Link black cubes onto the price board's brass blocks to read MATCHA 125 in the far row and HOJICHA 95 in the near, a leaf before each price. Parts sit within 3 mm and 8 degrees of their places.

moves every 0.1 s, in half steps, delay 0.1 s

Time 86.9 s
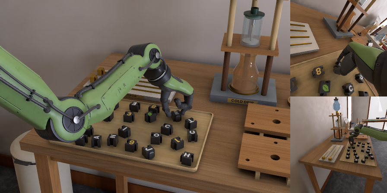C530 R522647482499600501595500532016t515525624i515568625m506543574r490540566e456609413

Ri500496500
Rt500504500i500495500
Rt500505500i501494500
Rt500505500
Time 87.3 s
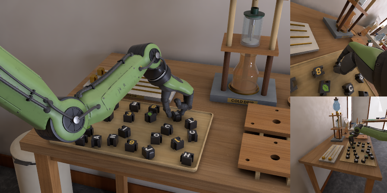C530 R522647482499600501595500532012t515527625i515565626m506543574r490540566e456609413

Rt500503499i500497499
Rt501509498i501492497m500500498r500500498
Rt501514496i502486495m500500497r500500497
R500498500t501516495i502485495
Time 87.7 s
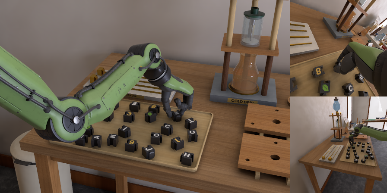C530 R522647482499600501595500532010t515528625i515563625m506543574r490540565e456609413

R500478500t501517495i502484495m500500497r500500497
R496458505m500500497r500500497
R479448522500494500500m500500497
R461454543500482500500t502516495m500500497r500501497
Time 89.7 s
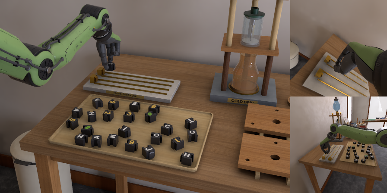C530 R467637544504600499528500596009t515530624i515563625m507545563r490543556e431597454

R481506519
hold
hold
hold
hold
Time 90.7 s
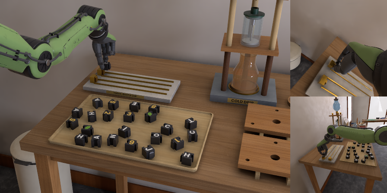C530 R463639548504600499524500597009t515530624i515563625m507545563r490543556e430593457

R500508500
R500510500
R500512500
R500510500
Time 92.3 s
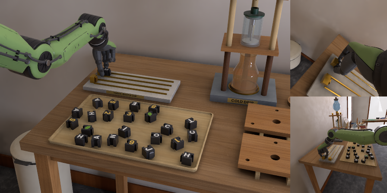C530 R463645548504600499524500597016t515525624i515567626m507545563r490543556e430593457

Rm500500506r500498507
Rm500500506r500499506
Rm500500502
Rm500500502r500500502
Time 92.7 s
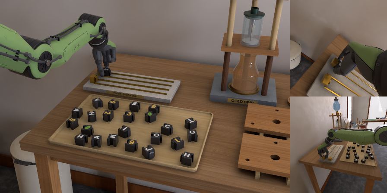C530 R463645548504600499524500597018t515524624i515570626m507544570r490540564e430593457

Rm499500502
Rr500500501
Rm500500502
Rm500500502
R500484500
R498464499500498500500t500498500i500501500
R498456479499490492500t500494500i500505500
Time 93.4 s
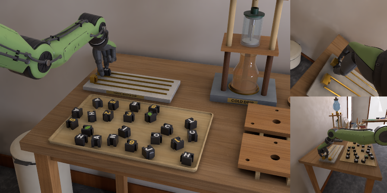C530 R463643548504600499524500597018t515524624i515570626m506543574r490540566e430593457

R495464449497478483500t500495500
R494478424496470475500
R493490411497466470500
R492500405498468469500
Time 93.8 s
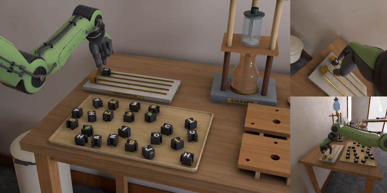C530 R463636539515599499510499599025t515519624i515575626m506543574r490540566e426602450

R493504404499472467500
R494504399502474467500
R495504398502478467500
R495510405502482470500
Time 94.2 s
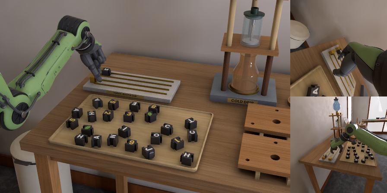C530 R462635518538592505488499599025t515519624i515575626m506543574r490540566e417617433

R496518418504488474500
R499528437502492480500
R499532457502496487500
R501524478500498493500
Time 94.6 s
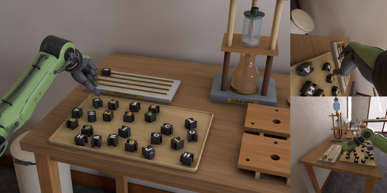C530 R461638501555583512479500598025t515519624i515575626m506543574r490540566e409625415

R501512491
hold
R500500500500500500500
hold
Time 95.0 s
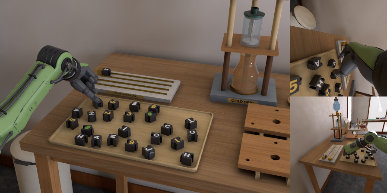C530 R461642498557581513478500597025t515519624i515575626m506543574r490540566e408626410

R500508503
R499522504
R499528504
R498524503t500502500i500498500
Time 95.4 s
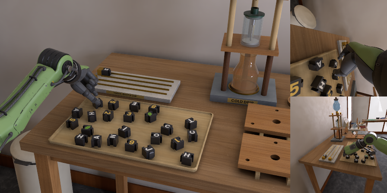C530 R461645498557581513478500597025t515519624i515575626m506543574r490540566e407626410

R499516502t500506500i500494500
Rt500505500
Rt500504500i500494500
Rt500504500i500494500
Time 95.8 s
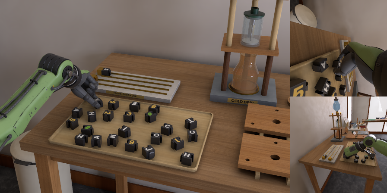C530 R461647499557581513478500597018t515524624i515570626m506543574r490540566e407626409

Ri500494500
Rt500501500i500497499
Rt500503499i500495498m500500498r500500498
Rm500500497r500500497
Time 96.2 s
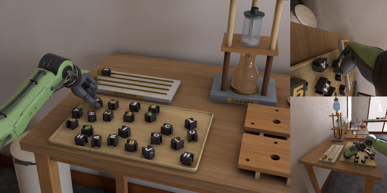C530 R461647499557581513478500597016t515524625i515567626m506543574r490540566e407626409

R502498501499510512500t500507499i500494499
R505498504496524529500m500500497r500500497
R508498506495538544500
R509498504498550550500
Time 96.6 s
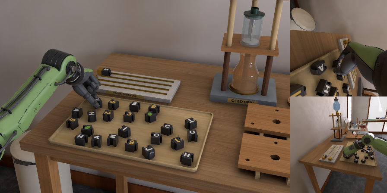C530 R461647499546588506489499599015t515525624i515567626m506544570r490540562e409625411

R509498501504556550500
R507500500506560546500t501505499i501494499m500500498r500501499
R508500499511562543500
R508500499516564539500
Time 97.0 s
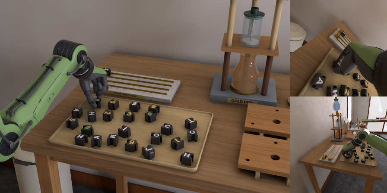C530 R462647499512599496532500595015t515525624i515567626m506544569r490541561e417623417

R508502496522564538500
R505504494527564534500
R503504492531560532500
R503504492535558530500
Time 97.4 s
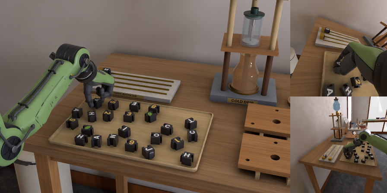C530 R462648499487598514571499570015t515525624i515566626m506544568r490541560e419624413

R503506492536550526500
R501506491533538519500t500504499i501495499
R502504494523524512500t500502500i500498500
R501502498t500499500i500501500
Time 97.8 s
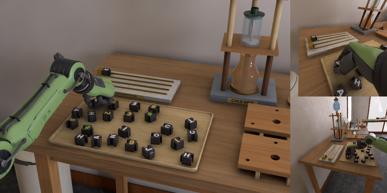C530 R462648498480588543590500543015t515525624i515566626m506544568r490541560e417626404

R500502500502502501500t500498500i500502500
Rt500497500i500503500
R500500500t500497500i500504500
Rt500499500i500504500m500500502r500500501
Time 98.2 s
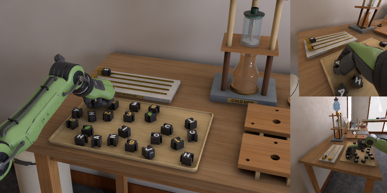C530 R462648498480587546591500541018t515523624i515569626m506544568r490541560e416626402

Rm500499503r500499503
Rm500500505r500499504
R499498504489488495500t500496500i500504500m500500504r500499504
R498496506473472486500
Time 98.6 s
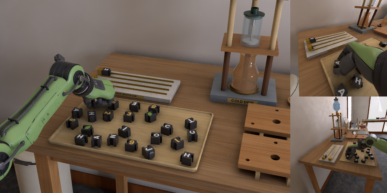C530 R462648498480587544591500542021t515522624i515572626m506543572r490540564e416626402

R496496509463454476500m500500502
R496496509457438467500
R494494508459426461500
R493496507466420455500r500500501
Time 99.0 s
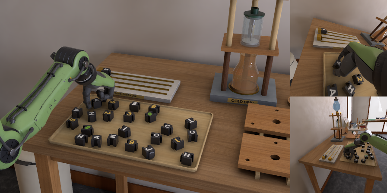C530 R462648499488599512569499572026t515518624i515576626m506543574r490540565e419624412

R489498505474420451500
R487498501480420449500t500503500i500497500
R488500496488426445500t500504499i500495499m500500499r500500499
R488502496495432442500t500501500i500498500m500501500r501500500
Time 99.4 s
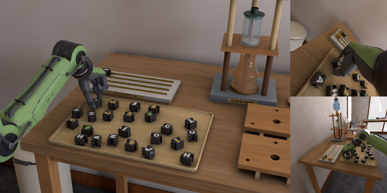C530 R462647499524597497516499599025t515519624i515574626m506543574r490540566e417623416

R489502495502446447500t500502500i500497500
R491502496505460456500t500499500i499500500m500500501
R495502496504476471500t500501500
Rr499500500
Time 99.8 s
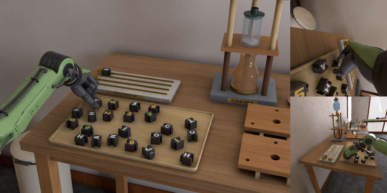C530 R461647498555582512480500598022t515521624i515572626m506544574r491540566e408626410

hold
R500500500500500500500
Rt500499500i500501500
hold
R497502500t500501500i500498500
Rt500505500i500495500
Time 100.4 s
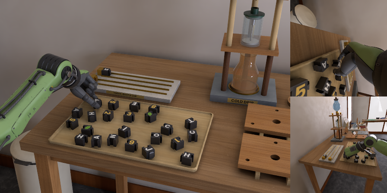C530 R461647498558581513478500597022t515521624i515573625m506543575r490540566e406626408

Ri500495500
Rt500504500i500495500
Rt500504500i500495500
Ri500495500
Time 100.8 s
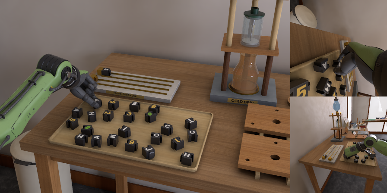C530 R461647498557581513478500597015t515525624i515568625m506543575r490540566e406626408

Rt500504500i501494500
Rt500501500i500497499m500500499
Rt500503499i501495498m500500497r500500498
R502498501498508513500t500506499i500494499r500500497
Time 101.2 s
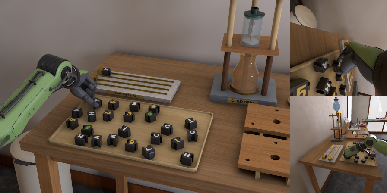C530 R461647498557581513478500597012t515527625i515565626m506543574r490540566e406626408

R503498502494522528500m500500497
R508498503495536541500m500500497r500500497
R509498504498546548500
R509498504500554547500
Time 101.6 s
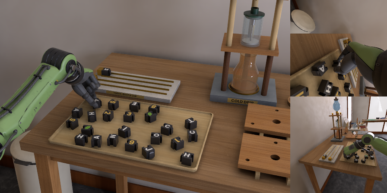C530 R461647498543590504493499600011t515528624i515564626m507543571r490540563e411625413

R509500501507558545500i501494498m500500498r500501499
R507500500511558540500
R507502497513558537500
R507502497515552531500
